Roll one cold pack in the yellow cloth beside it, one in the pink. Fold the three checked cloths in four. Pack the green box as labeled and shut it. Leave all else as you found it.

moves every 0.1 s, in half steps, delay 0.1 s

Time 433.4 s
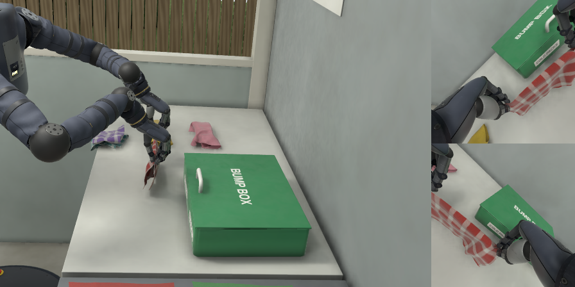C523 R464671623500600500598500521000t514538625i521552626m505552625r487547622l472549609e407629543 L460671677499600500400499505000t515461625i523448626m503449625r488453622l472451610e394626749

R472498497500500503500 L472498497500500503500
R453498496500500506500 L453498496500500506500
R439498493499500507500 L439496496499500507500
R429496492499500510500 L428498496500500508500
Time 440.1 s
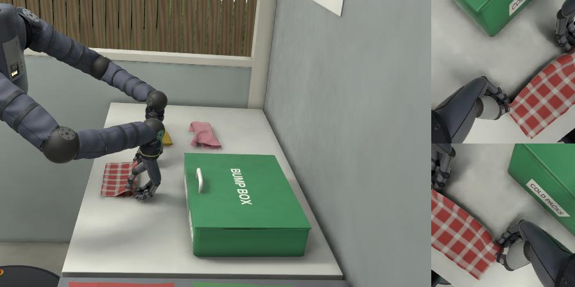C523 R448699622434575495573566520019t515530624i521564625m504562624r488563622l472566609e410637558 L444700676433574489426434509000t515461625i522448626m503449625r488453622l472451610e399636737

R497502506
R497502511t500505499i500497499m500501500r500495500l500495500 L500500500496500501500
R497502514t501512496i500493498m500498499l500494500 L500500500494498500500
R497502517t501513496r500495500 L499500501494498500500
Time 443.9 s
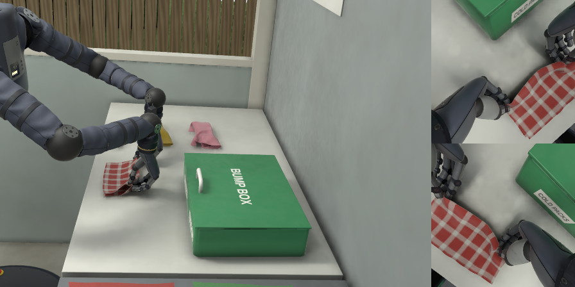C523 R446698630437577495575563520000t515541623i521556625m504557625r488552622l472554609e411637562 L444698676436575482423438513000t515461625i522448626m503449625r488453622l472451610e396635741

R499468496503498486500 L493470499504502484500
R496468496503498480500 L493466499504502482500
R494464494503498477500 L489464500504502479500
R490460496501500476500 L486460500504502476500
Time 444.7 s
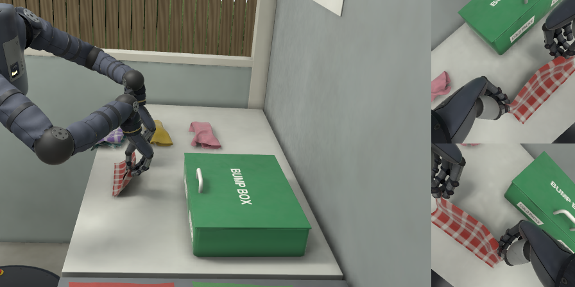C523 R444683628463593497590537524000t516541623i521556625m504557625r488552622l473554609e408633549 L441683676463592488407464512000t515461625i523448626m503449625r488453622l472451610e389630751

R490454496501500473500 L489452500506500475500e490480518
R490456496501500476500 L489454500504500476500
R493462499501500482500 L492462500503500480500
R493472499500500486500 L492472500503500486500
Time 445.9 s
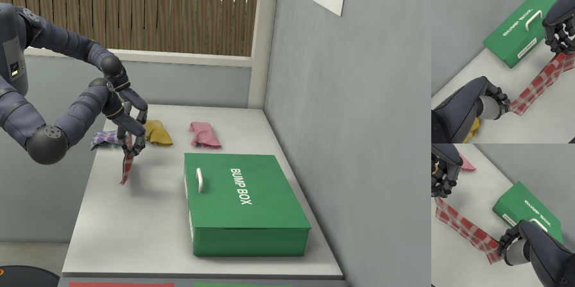C523 R442669627489599500597510524000t516541623i521556625m504557625r488552622l473554609e406630542 L438669676489599493401490511000t515461625i523448626m503449625r488453622l472451610e386626756

hold
hold
hold
hold
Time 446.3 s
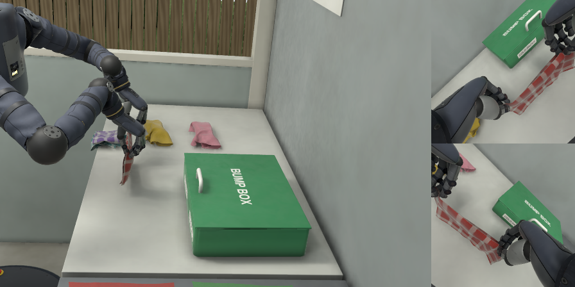C523 R442669627489599500597510524000t516541623i521556625m504557625r488552622l473554609e406630542 L438669676489599493401490511000t515461625i523448626m503449625r488453622l472451610e386626756

hold
hold
R510496501500496500500 L503496500500496500500
R523492503500490500500e510484501 L507492499500490500500
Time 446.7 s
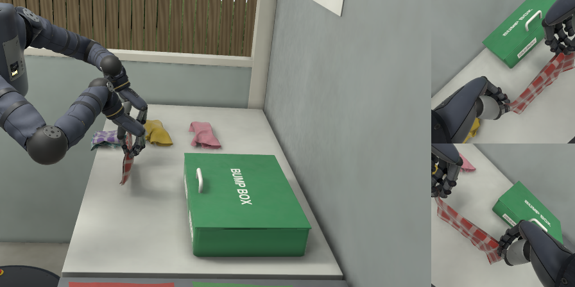C523 R442669627489599500597510524000t516541623i521556625m504557625r488552622l473554609e406630542 L438669676489599493401490511000t515461625i523448626m503449625r488453622l472451610e386626756

R538486507500482500500e516476501 L510486499500482500500
R551482508500476500500 L513482499503478500500
R559480511500474500500 L516480499503474500500
R562478511500472500500 L516478499500472500500
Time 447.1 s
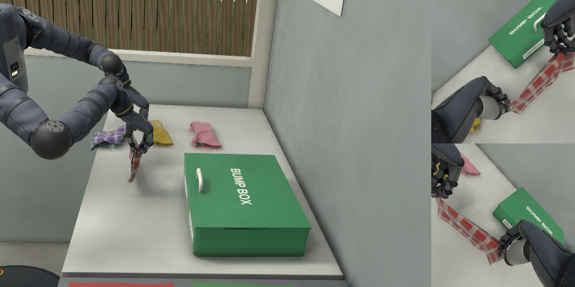C523 R450667628489599498593511535000t516541623i521556625m504557625r488552622l473554609e409626543 L440667676490599493401490499000t515461625i523448626m503449625r488453622l472451610e389627754

R559478511501472499500 L513480499500472500500
R554478508501476499500 L513482499500474500500
R541486507501480499500 L510484499500480500500
R530490504501486499500 L507488499500486500500
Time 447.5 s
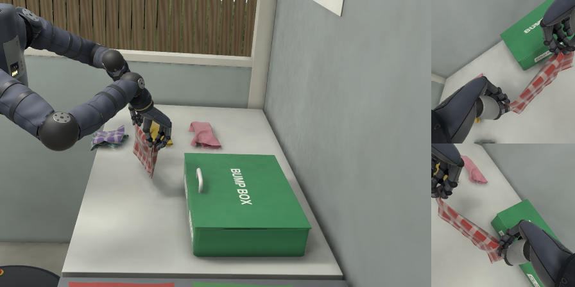C523 R464662631490599496583511554000t516541623i521556625m504557625r488552622l473554609e413621547 L444662675492599490403490477000t515461625i523448626m503449625r488453622l472451610e395628748

R514494503
hold
hold
hold
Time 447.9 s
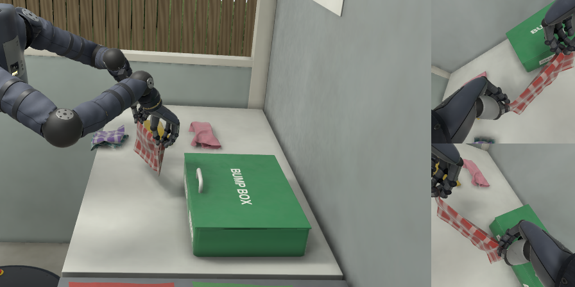C523 R466661631490599496581510558000t516541623i521556625m504557625r488552622l473554609e414621548 L444661675492599490404490473000t515461625i523448626m503449625r488453622l472451610e395628747

hold
hold
hold
R500500500
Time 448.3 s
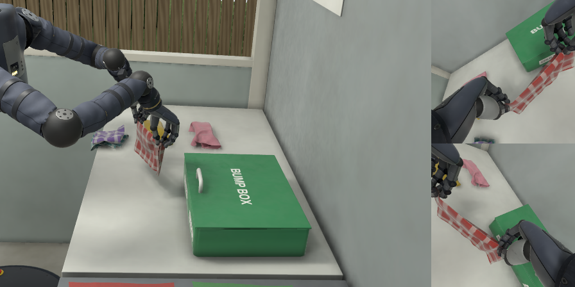C523 R466661631490599496581510558000t516541623i521556625m504557625r488552622l473554609e414621548 L444661675492599490404490473000t515461625i523448626m503449625r488453622l472451610e395628747

R493500499 L496500501
R480504497499504501500 L489502500500504500500
R463506492499508501500 L479506499499508501500e490492513
R443508489499512501500 L467508499500512503500e486494517
R432510486499516504500 L460508497500516503500
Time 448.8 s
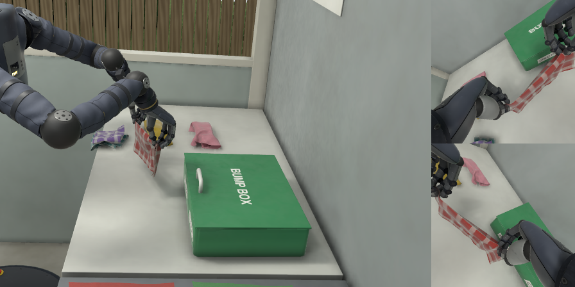C523 R462662630490599496582511556000t516541623i521556625m504557625r488552622l473554609e413622546 L442662675491599490404489476000t515461625i523448626m503448625r488453622l472451610e394627749

R426512486499518504500 L455512497499518504500
R426514486499518504500e483510480 L456514499499518504500
R428516490497518506500e486510483 L456514499499520504500
R432514492497518506500 L458514497497518506500
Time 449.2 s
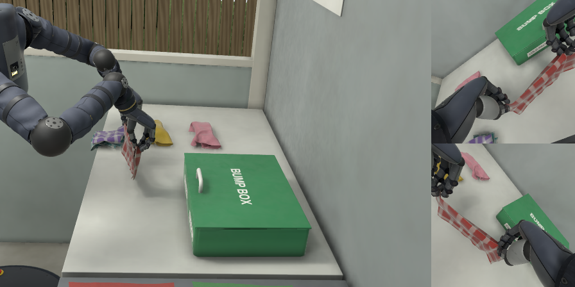C523 R447664627487599496588513545000t516541623i521556625m504557625r488552622l473554609e408624541 L433664674488599491402487488000t515461625i523448626m503449625r488453622l472451610e390627752

R432514492499516507500 L458514497497516506500
R434514493499512507500 L458514497499514507500
R432516494499510507500 L458514497499512507500
R435514494499510507500 L459514496499510507500
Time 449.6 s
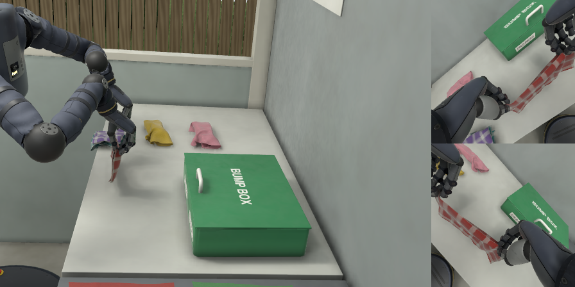C523 R432667626483598497592517534000t516541623i521556625m504557625r488552622l473554609e405628539 L424667674483598492402483501000t515461625i523448626m503449625r488453622l472451610e385627756

R443516494499512507500 L463516497499510507500
R456516496499510507500 L470516499499510507500
R473518499499508507500 L482518499500510506500
R489518500499506507500 L494520500500506506500
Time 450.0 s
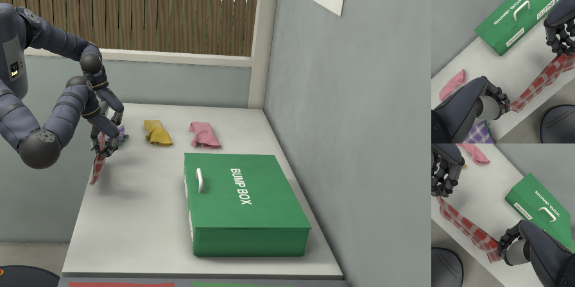C523 R420671624478598498594522526000t516541623i521556625m504557625r488552622l473554609e403632539 L416670673477597492403478508000t515461625i523448626m503449625r488453622l472451610e382628758

R503522500499502507500e499502501 L503522500500502506500
R508522500500500506500 L508522500500500506500
R511524500499500504500 L511524500499500504500
R514526500499500507500 L516526501499500507500
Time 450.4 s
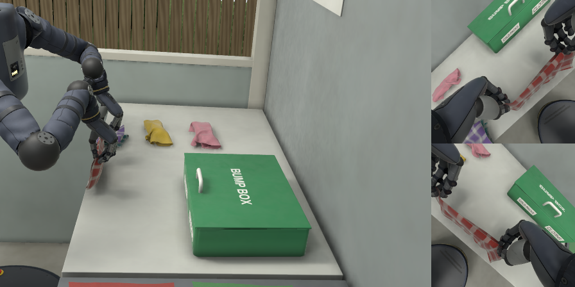C523 R420675625473596498593526524000t516541623i521556625m504557625r488552622l473554609e402633539 L415675673473596493404474511000t515461625i523448626m503449625r488453622l472451610e381629757

R521528501499500510500 L523528503499500510500
R531530503500500511500 L531528503500500511500
R537532503500500514500 L535530504499500513500
R540532503500500514500 L537532503499500513500
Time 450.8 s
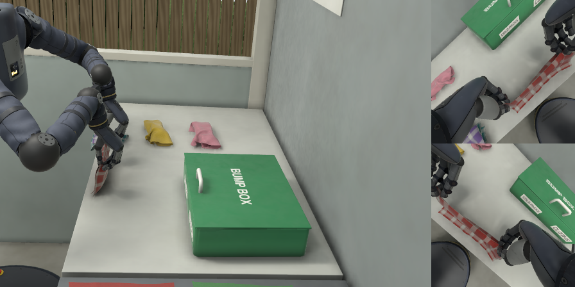C523 R425682625466594497591534524000t516541623i521556625m504557625r488552622l473554609e402635541 L421682674465593492407466511000t515461625i523448626m503449625r488453622l472451610e383631755

R540532503499500513500 L540532503499500513500e521502484
R537530503499500513500 L538530504499500513500
R537530503499500513500 L537530503499500513500
R537530503499500513500 L537532503499500516500
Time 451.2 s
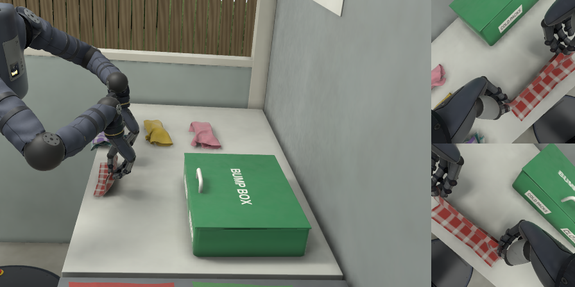C523 R431688625457590496587543523000t516541623i521556625m504557625r488552622l473554609e404636545 L427688674457590491410458512000t515461625i523448626m503449625r488453622l472451610e386631753

R537530503500500514500 L537530503499500516500
R537528503500502514500 L537526503499500513500
R534524503499502513500 L534524503499500513500
R533522501499500513500 L534522503500500514500
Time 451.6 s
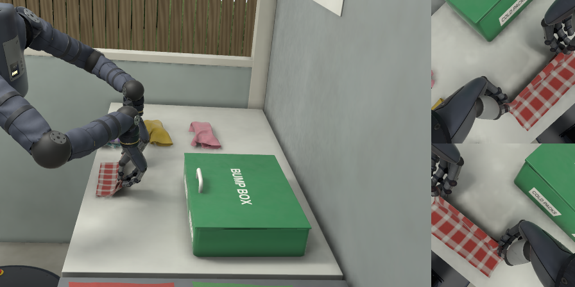C523 R440694626446584496582553523000t516541623i521556625m504557625r488552622l473554609e407637552 L436694675446584490416448513000t515461625i523448626m503449625r488453622l472451610e392634746

R533520501497500514500 L531520503500500514500
R531516503499500516500 L528518503500500514500
R525514503499500513500 L525514503499500513500
R521512501499500510500 L523510503499500513500
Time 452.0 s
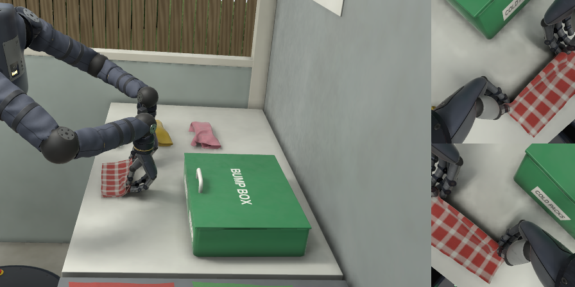C523 R446698627438578495576561522000t516541623i521556625m504557625r488552622l473554609e410636558 L441698675438578490421439513000t515461625i523448626m503449625r488453622l472451610e396635741

R516508501500500508500 L516506501
R508502500 L508504500501498504500
R503500500
L500500500500500500500
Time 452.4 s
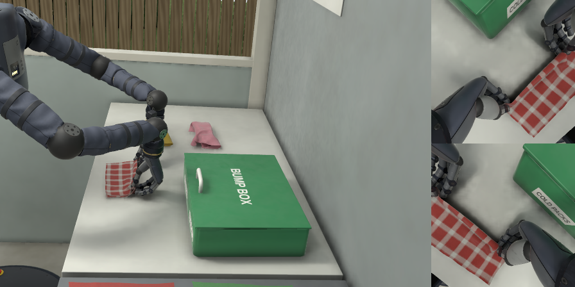C523 R449700627433574495572566522000t516541623i521556625m504556624r488552622l473554609e411636563 L445700676433574489426435513000t515461625i523448626m503449625r488453622l472451610e399635737

hold
hold
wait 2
R501498499t501508496i500495498m500499499r500503500l499503501 L500498500t502484494i498507497m501501499r499496500l499496500
Rt500496500i500504500m500505501r500509500l500508501 Lt501499498i498496499m501492500r499489500l498488501
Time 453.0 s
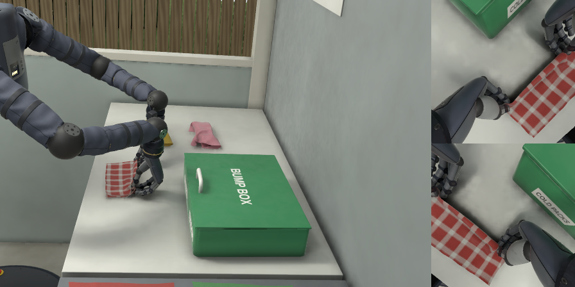C523 R449699627433574495572566522000t516541623i521556625m504557624r488552622l472554609e412636563 L445699676433574489426434513000t515461625i522447626m504448625r488452622l472450610e399636737

Rt499487501i500510500m500509501r500514500l500513500 L501498501t500511499i499487500m500486500r500485500l500482500
R500498500t499485502i500511501m500510501l500510500 L501498501t500514500i499485500m500486500r500484500l501485500
Rm500510501r500508500l500507500 Lt500514500i500488499r501490500
R501500501499500499500t500495500m499509501r500503500l500504500 L501500499500500497500t500506500i500496499m500491501r500494500l501496499
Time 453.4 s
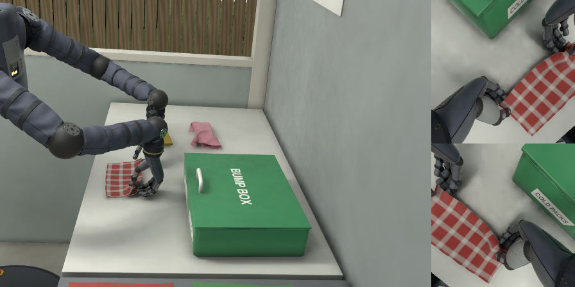C523 R449699627434575495572566522020t515529624i521565625m504562624r488565622l472566609e412636563 L445699676433574489425435513019t515470624i521435626m504438624r487436622l472433610e399635737

R503500500m499508501 L503500500t500501500m500491502
R503500500501500499500m499508502e503494494
R501502499501500499500 L503500500m500492501
R503502500500500497500 L504502499500500497500i500500501m500493502
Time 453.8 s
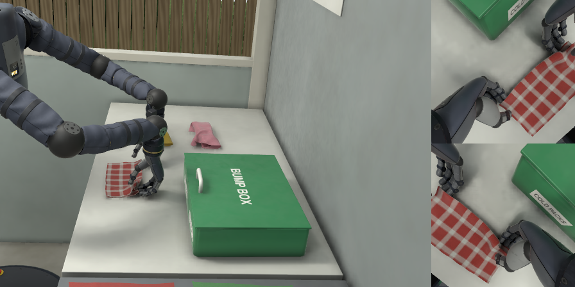C523 R449698627435576495573565522025t515527624i521567626m504567625r488567622l472569609e412635563 L445698676435575489424436513025t515473624i521433625m504435624r487433622l473431609e399635738

R507504501500500494500t500500501 L507502499500500494500
R513504501501500493500m500505501 L511504500500500492500
R516504501501500490500 L516504501501500490500m499495501
R520502500501500487500m500504501 L520502503501500487500
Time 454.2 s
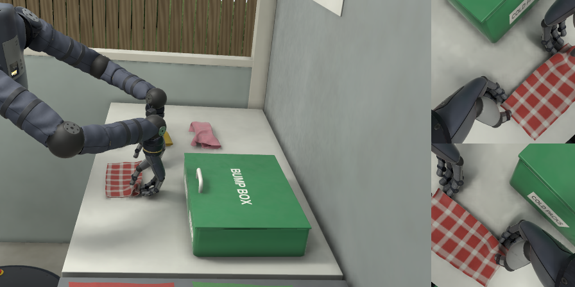C523 R451698627438579495576561522026t515526625i521567626m504568625r488567622l472569609e412635562 L447698676438578489421440513026t515473624i521433626m504432625r487433622l473431609e399635738

R521500501501500484500 L523500503501500484500m499496501
R524498501501500482500m500502501 L524498501501500482500
R523494503501500482500m500500501 L523494500501500482500m500499501
R518486501501500482500m500498500 L518488501501500482500m500503500
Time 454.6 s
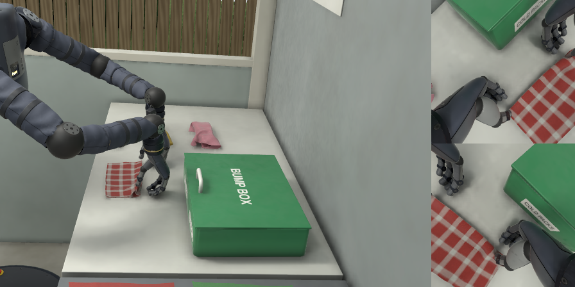C523 R457699627448585496583551523028t515527625i521567626m504571626r488567622l472569609e412635561 L452698676448585490415449512028t515473624i521433626m503428626r487433622l473431609e398635739

R511478500503500483500m500496499 L513480501501500484500m500505499
R508470497501500484500 L507470501501500484500
R507466496501500487500 L504464499501500487500
R503468497500500492500 L503468500501500490500
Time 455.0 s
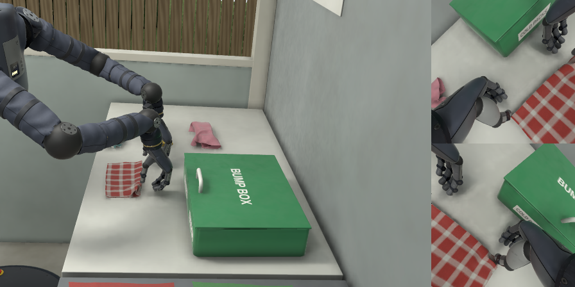C523 R460694627459591496588541523026t515527625i521567626m504568626r488567622l472569609e411633557 L455694677459591491409460511025t515473624i521433626m503433625r487433622l473431609e397634741

R500476497500500494500 L500476500500500494500e500486511
R499486499 L500486500500500497500
hold
R500500500500500500500
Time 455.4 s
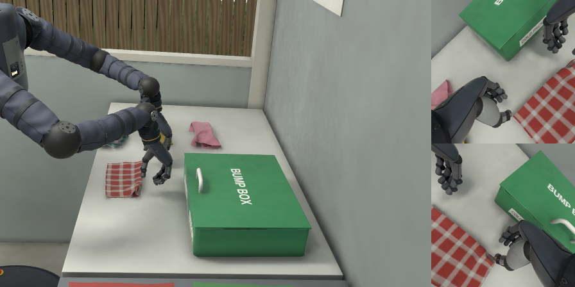C523 R460689627462593497590537523026t515527625i521567626m504567625r488567622l472569609e411632555 L456689677462592492408463511025t515473624i521433626m503433625r487433622l473431609e397631744

hold
R500500497 Lt500504500i500497500m501496500r500496500l500496500
R500496489500500497500 L497498497500506497500t500512500i500488500m501488500r500488500l500487500
R500492480500500494500 L496494493500512494500t500513500i500487500m500487500r500488500
R501486467500500492500 L494490489501518493500m500491500r500491500l500491500
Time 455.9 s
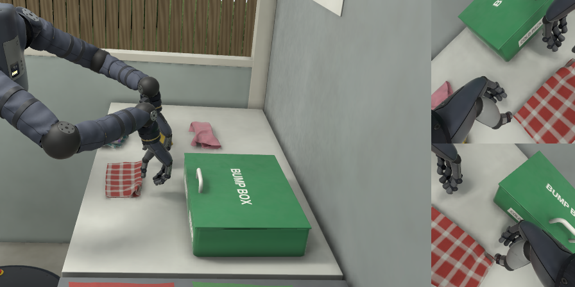C523 R460689625464593497590536523026t515527625i521567626m504567625r488567622l472569609e411632554 L456689676463593493408464514039t515480625i521426626m504426625r487425622l473423609e397631744

R503480458500502489500 L493486484501522490500
R503478449500502489500e483482449 L490486482501526487500
R503478446500500486500 L487488479503528486500
R503478446500500486500 L487490479503530486500
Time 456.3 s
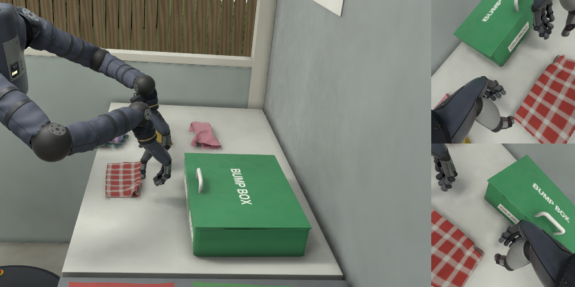C523 R461685616471596497593529523026t515527625i521567626m504567625r488567622l472569609e408630545 L454687673470595500409471529052t515487624i521420626m504420625r487420622l473417609e397630744

R503480449500500486500 L486490477501530487500
R503482452499502487500 L486492477501530487500
R503486455499502487500 L484496479501530487500
R504488459500500489500 L484498479500530489500
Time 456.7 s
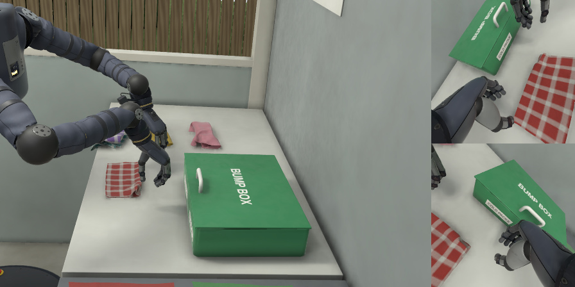C523 R462681605482598497596518522026t515527625i521567626m504567625r488567622l472569609e403627535 L452685669480598507415479549052t515487624i521420626m504420625r487420622l473417609e396630745

R503490460501500490500 L483500477499532490500
R504490462501502493500 L483502477497532494500
R504492462500502494500 L483502477496532496500
R504492465500502494500 L483504475493532496500
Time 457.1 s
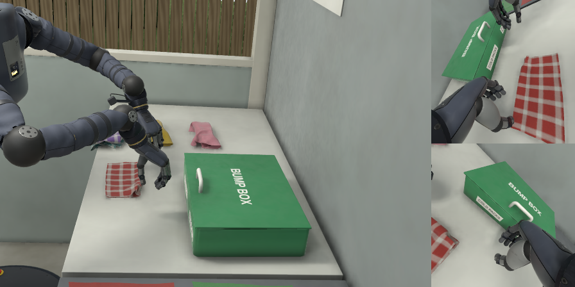C523 R463678596489599497597511521026t515527625i521567626m504567625r488567622l472569609e397625527 L448685663489599510430486570052t515487624i521420626m504420625r487420622l473417609e396630745

R504492465501502496500 L482506476493532496500
R504492465501502496500 L480508475494532497500
R504494467501502493500 L479510473494532497500
R503494469501502493500 L479512473493532499500
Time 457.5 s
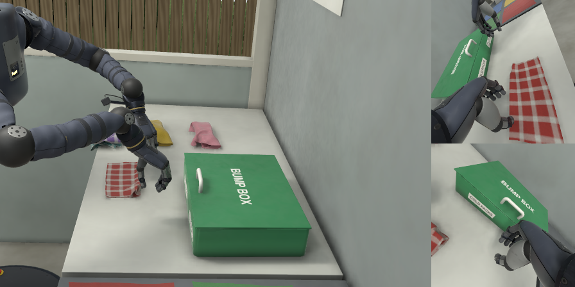C523 R464677590492600498598508520026t515527625i521567626m504567625r488567622l472569609e394624523 L445687659494599508446490583052t515487624i521420626m504420625r487420622l473417609e396631745

R504494470501502496500 L479514473493532499500e506500494
R504496470501502496500 L477516472493532496500
R506498475500502494500 L477516472493532496500
R504498476500502494500e489488486 L476518473494530497500
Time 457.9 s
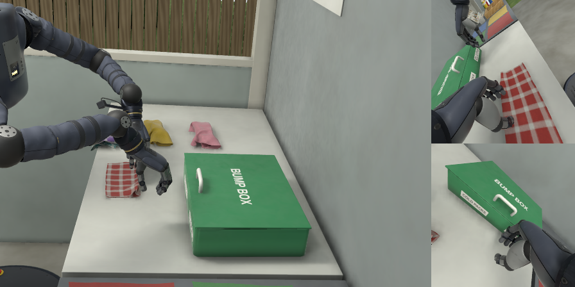C523 R465676583496600499598504519026t515527625i521567626m504567625r488567622l472569609e389622519 L440690652497600504467495594052t515487624i521420626m504420625r487420622l473417609e397631743

R503496480501502496500 L477518475494526497500
R501498484501502496500 L483514480496522499500
R503498492 L487510487497516497500
R501500496 L493506493
